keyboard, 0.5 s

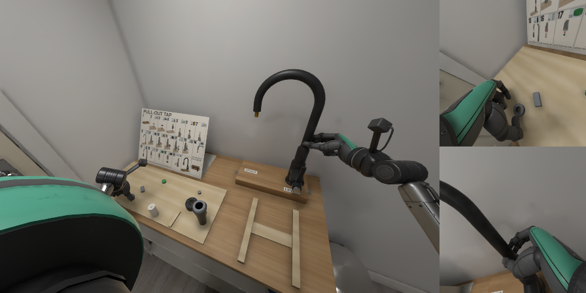R 293 306 417, -68 40 61, 66 -1 75, 19, tips 23 31 123, 24 66 125, 6 64 125, -10 43 56, -22 42 51. L -422 519 388, 0 100 0, 79 0 -62, 25, tips 16 -19 106, 16 -75 107, 7 -43 74, -10 -41 66, -22 -39 59. Base. Head 32 31. Camera 1340, -3 59 81, 100 5 0

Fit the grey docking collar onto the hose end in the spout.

R> x15 thumb 1 0 1 L> d2 f10 w1 x1
